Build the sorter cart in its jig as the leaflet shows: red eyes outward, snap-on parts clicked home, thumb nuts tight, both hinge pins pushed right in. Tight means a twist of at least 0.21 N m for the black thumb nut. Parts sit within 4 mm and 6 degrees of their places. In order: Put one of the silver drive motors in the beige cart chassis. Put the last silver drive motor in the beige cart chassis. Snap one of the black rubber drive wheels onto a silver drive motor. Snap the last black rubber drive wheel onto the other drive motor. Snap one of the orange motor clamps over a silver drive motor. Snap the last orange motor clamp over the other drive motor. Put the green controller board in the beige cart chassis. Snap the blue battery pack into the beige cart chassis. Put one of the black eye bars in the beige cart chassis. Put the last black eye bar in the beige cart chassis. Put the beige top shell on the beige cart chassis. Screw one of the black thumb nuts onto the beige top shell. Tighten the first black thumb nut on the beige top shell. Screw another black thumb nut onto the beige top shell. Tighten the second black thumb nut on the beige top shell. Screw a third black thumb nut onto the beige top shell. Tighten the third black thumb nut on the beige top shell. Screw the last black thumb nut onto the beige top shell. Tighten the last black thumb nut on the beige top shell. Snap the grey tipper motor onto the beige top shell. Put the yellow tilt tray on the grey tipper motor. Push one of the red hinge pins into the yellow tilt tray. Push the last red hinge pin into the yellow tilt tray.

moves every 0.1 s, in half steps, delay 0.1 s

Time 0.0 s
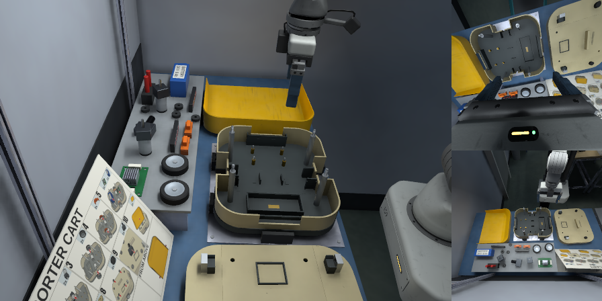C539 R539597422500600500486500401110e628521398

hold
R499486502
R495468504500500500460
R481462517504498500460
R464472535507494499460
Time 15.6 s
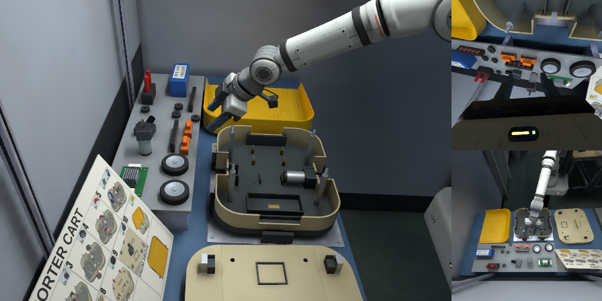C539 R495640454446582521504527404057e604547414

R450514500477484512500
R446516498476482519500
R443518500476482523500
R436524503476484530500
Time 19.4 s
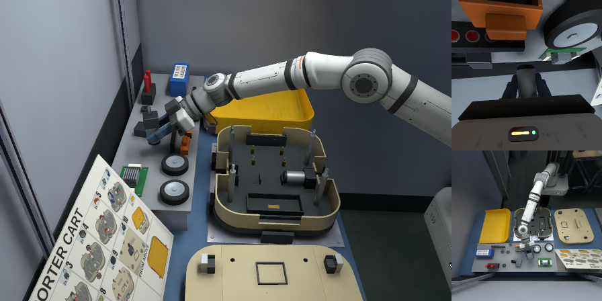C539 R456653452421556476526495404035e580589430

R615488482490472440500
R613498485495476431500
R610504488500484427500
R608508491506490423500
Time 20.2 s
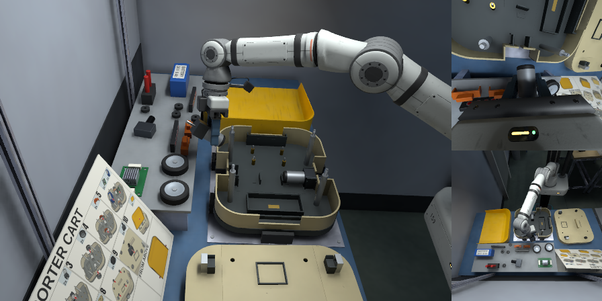C539 R501654447504595469522469407035e583581429

R597526499541512438500
R598536497542514445500
R584550497536512460500
R565562498525508475500
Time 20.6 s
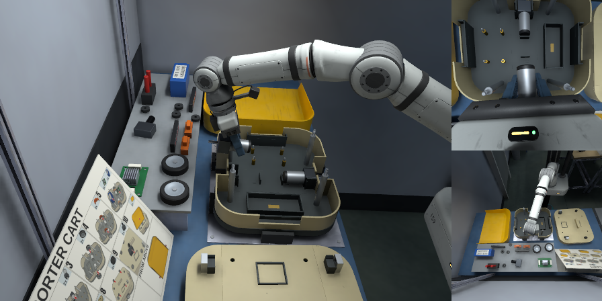C539 R521660447542590494504491400035e580581422

R536560497514502487500
R514544499
R503522499501500498500
hold
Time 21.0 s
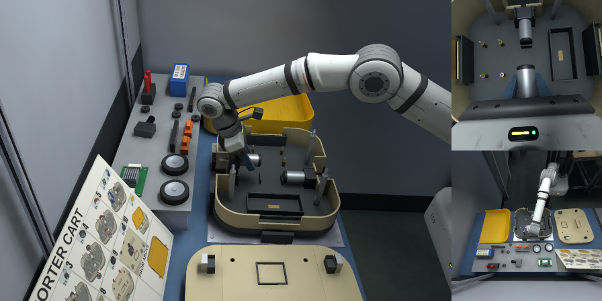C539 R527671446550587501502500400035e579582419

hold
hold
hold
R505500496499502502500
R510506494
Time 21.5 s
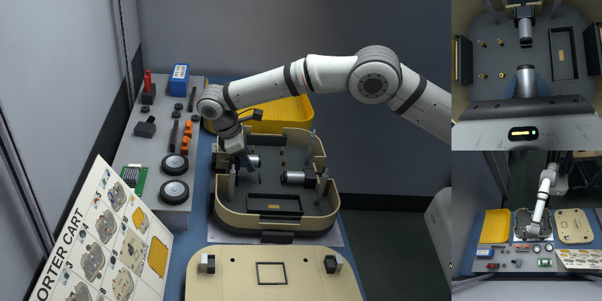C539 R527672446550587501501500400035e579583420

R509514496499502502500
R503520499
R498524499
R498524499
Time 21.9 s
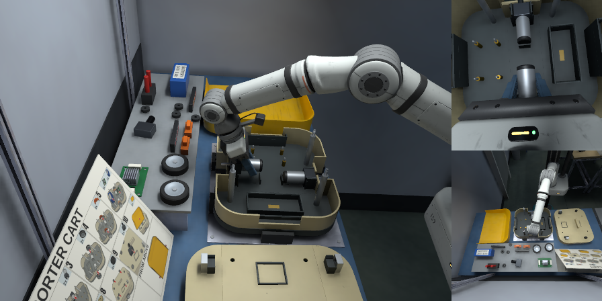C539 R529675446549587499500499400035e579582420

R498522499
R496520500
R496520500
R498520499
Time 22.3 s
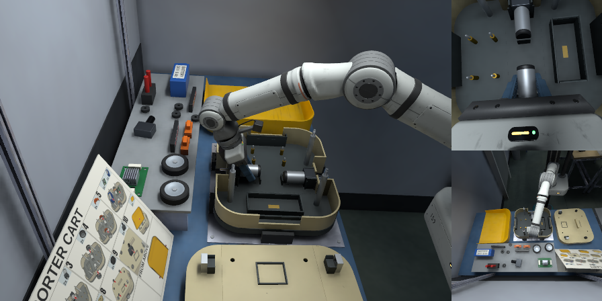C539 R528681445550587499500499400035e578586420

R500518500
R500516500
hold
hold
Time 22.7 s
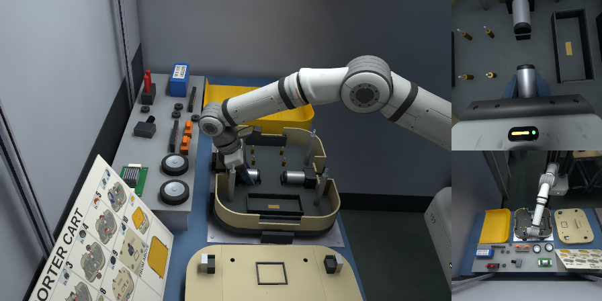C539 R528685445550587500500499400035e577589420

hold
R500500500500500500514
hold
hold
hold
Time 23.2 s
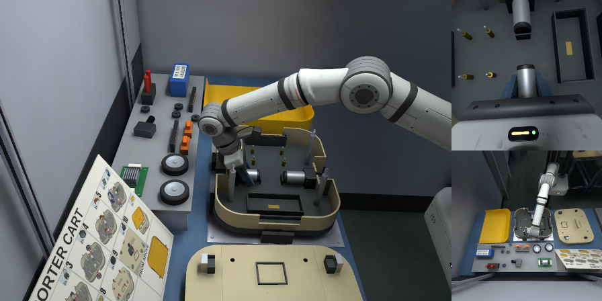C539 R528685445550587500500500400043e577589420

hold
hold
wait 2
R491482500
R479462500
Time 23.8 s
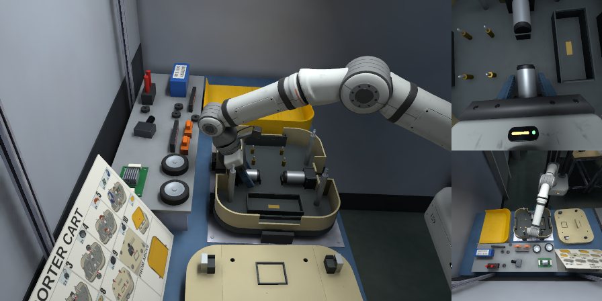C539 R528684445550587500500499400049e577589420

R469448499
R466446499500496504500
R462452499499482513500
R459460500500466521540
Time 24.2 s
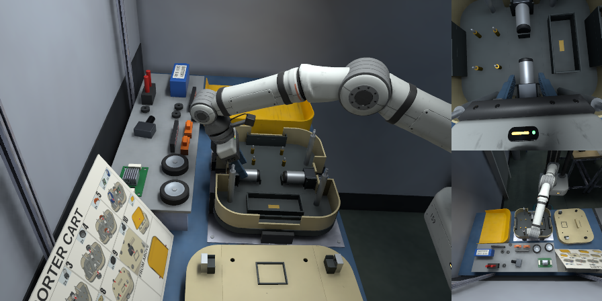C539 R521674445548588501503499400049e576590420

R457470499499448527540
R456476501500434530540
R460482503502426529540
R463484500506424526533
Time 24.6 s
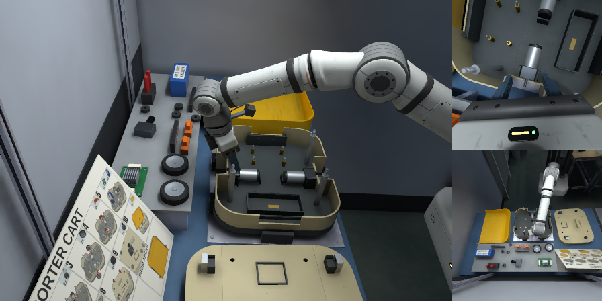C539 R512668446527595515541503409067e579579415

R466486499507424524500
R466484499509424521500
R466484499512424520500
R465486497513424521500
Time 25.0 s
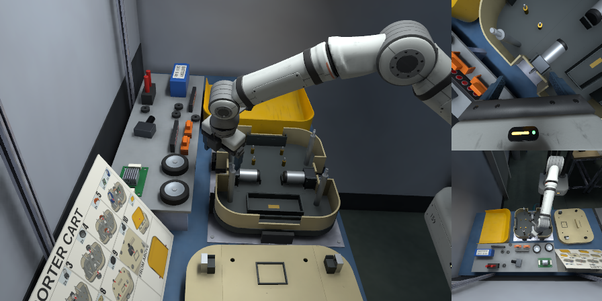C539 R505666446498596527581517444096e585567411

R468486496516424520500
R468484496519424520500
R466484495522424519500
R464484494525426521500
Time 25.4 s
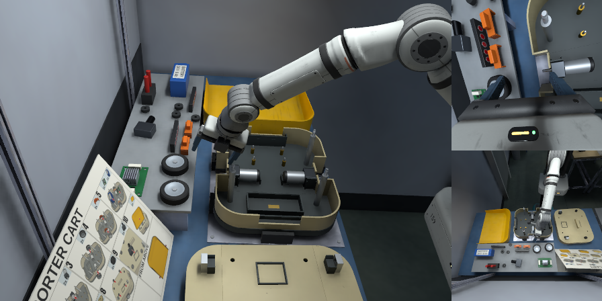C539 R498663445468590529594534498096e591558409

R465484492527428522500
R470484492527434522500
R480488496519454515500
R488492498510474510500
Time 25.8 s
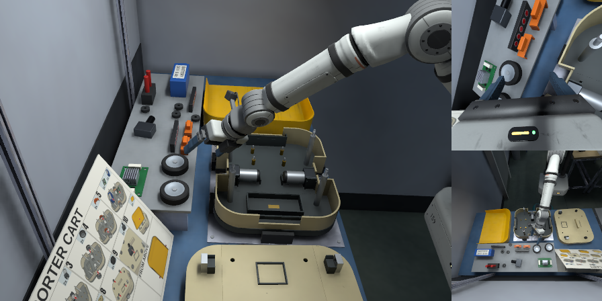C539 R491660443443579523577542549096e594555411

R492494498508486507500
R494496499506488506500
R493496501506490506500
R495496502507488504500
